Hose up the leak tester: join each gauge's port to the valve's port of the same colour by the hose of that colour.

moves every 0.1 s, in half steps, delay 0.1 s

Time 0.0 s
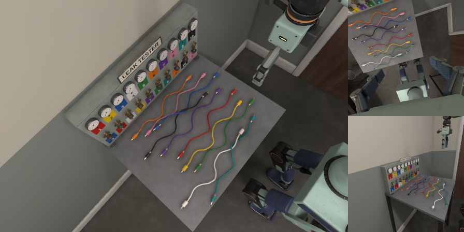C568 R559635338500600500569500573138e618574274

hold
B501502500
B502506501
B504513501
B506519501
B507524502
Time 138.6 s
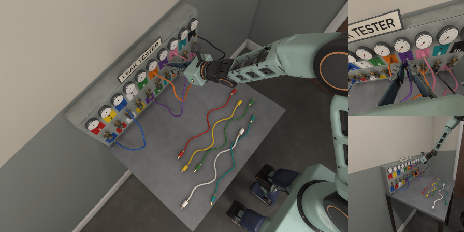C568 R484682374433554551560499580013e564572298

hold
hold
hold
R497500504500504500500
R493500507500510500500
R490500509
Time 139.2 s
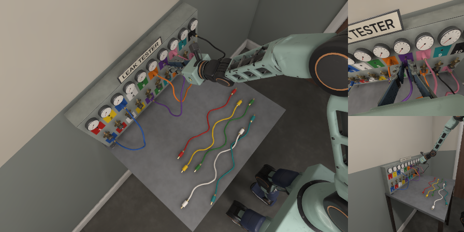C568 R483682376434554552561499579013e562574298

R490500509500504500500
R490498511500502502500
R486496510502500502500
hold
hold
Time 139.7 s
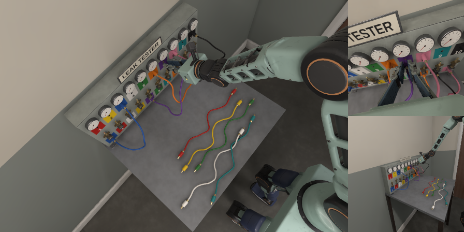C568 R481682377436554554564500577013e559574298

hold
R486496512503502505500
R479494517
R472492522505502505500
R467492527
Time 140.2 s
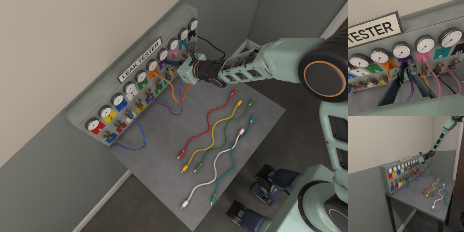C568 R480682378436554555565500576013e558575297

R465490527507500507500
R467490525507500509500
R465488525
R467490525
R477492516505498505500
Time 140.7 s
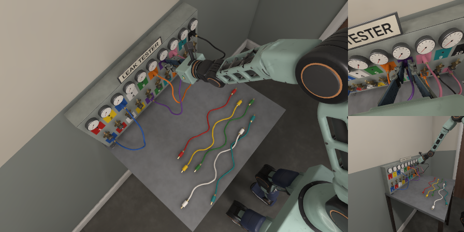C568 R479682379437554556566500575013e557576298

R488496508502498502500
R495498503500498500500
R500500500500498498500
R502500498
hold
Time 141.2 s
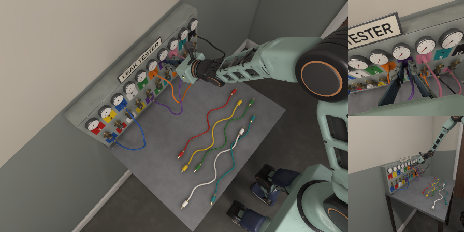C568 R479682379437554555566500575013e557575297

hold
R502500498498500500515
hold
R502500498
hold
hold
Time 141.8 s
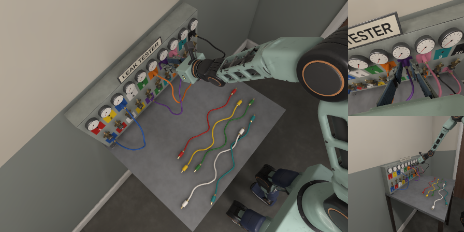C568 R480682379437555555566500575029e558575297

hold
R505496495
R512492488
R524482478502498500500
R532470467502496500500
R535470449504488503500
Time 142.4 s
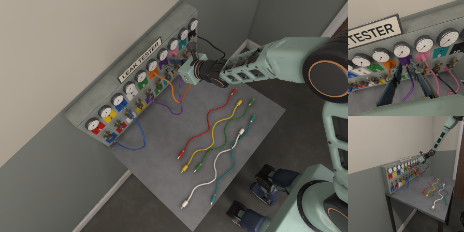C568 R482680376437554555565500576029e560572295

R532478432505476507500
R529494422505468509500
R524504417504462511500
R519510414504460511500
R518516418503460509500
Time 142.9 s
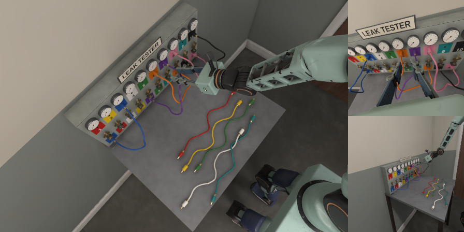C568 R491675358423548542547499588029e572566293

R517520422501462506500
R514522429501466504500
R512532429500464502500
R513544421500460500500
R514560415498454498500
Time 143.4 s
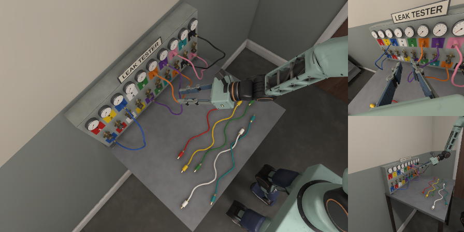C568 R495681337411543515516499599029e577569299

R511572413499450496500
R507582412499448492500
R505588412502448488500
R506588418504452487500
R504582430507456485500
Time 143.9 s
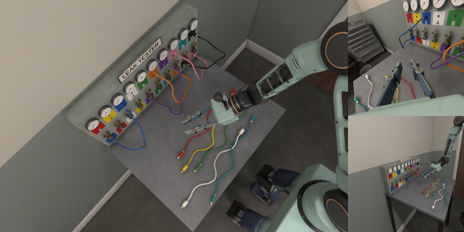C568 R498700314416548475471500596029e573583311

R501570447504468487500
R493552470503484492500
R494530489
R496512497
R498502500500500500500
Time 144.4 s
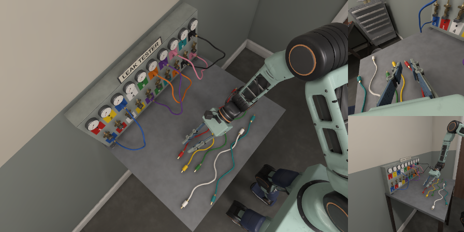C568 R497717302428555458449500586029e564593316

hold
hold
R496502499500490498500
R488504498500478498500
R475512494500464500500
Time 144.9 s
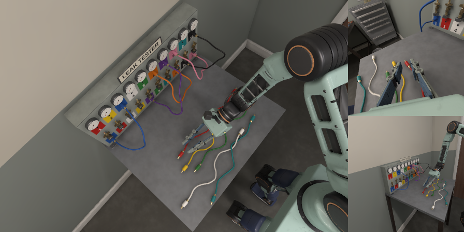C568 R497717301430555456447500585029e562593316

R471522489500458500500
R474538487500464500500
R481548491500476500500
R491542494500488500500
R496528497
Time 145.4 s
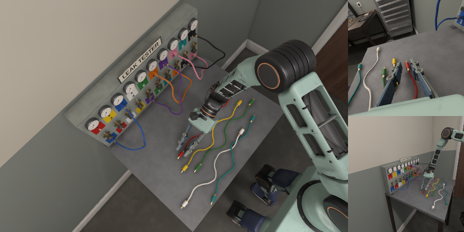C568 R491725299447555436423501564029e550605316

R498514498
hold
hold
R500500500500500500472
hold
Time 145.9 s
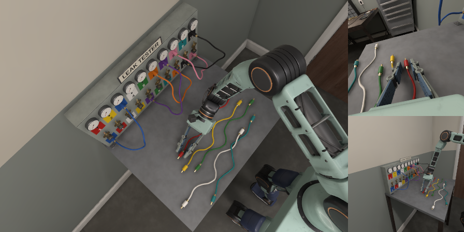C568 R491729299448556435422501563029e549609317

hold
hold
hold
hold
R500496500
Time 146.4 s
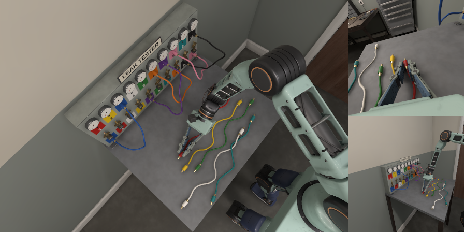C568 R491729299448555435422501563013e549609317

R500476500
R496454499502504498500e514454488
R485444495505522497500e522430477
R475446490507538495500e527420470
R470458487505548493500
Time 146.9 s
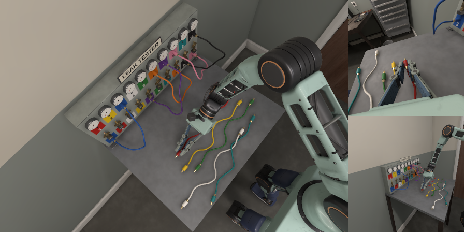C568 R488719298442558443430500571013e551600314

R468468486503552492500
R468474486503554494500
R470474487503554494500
R472474487501554496500
R470474487498552498500
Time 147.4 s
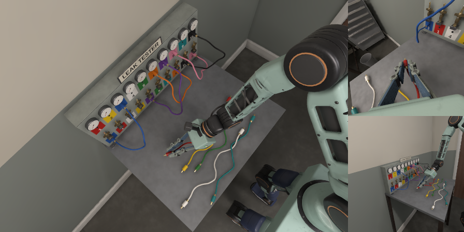C568 R479711294426563478472500596013e557583306

R469474489500554500500
R469472489500556502500
R471470491501556504500
R471468491503558509500
R473470489505558509500
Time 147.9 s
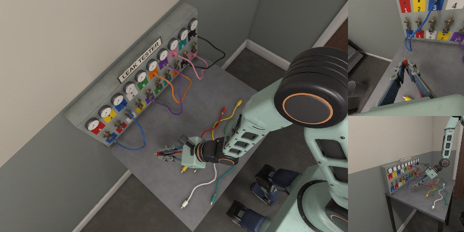C568 R472703291423562516521500598013e546574287

R473470489504556511500
R473470489506552511500
R475472492506550511500
R473480502505536509500
R471492515503518505500
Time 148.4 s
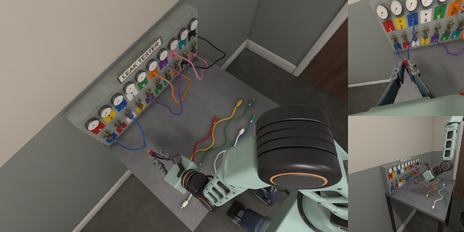C568 R465696288435554553563499578013e533573265

R479498519
R491498507
hold
hold
R483494503
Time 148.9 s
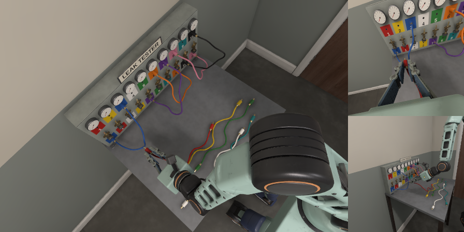C568 R462695291437552557566499575013e531575263

R466488509
R451488516
R439490524
R437500534
R440512541
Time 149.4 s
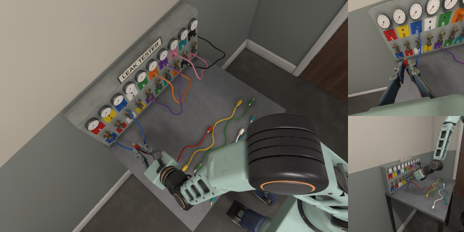C568 R450692295437552557567499575013e530576263

R448524546502500502500
R454534547
R462544544
R469552541
R482562535e474556534
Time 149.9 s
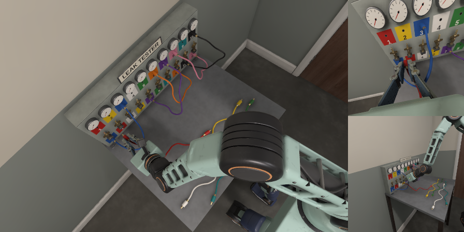C568 R437701307437551558567499574013e523586268

R493566531e476556533
R493562531e479554529
R486550532e484548524
R483530528
R484512522
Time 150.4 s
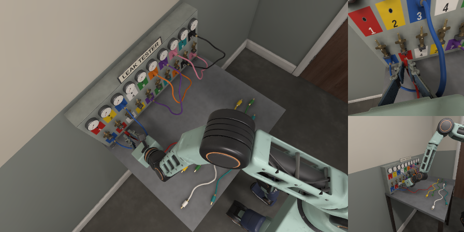C568 R433716316437551558567499574013e517600276

R490502511
hold
hold
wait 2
R495500503
R492500509498500498500
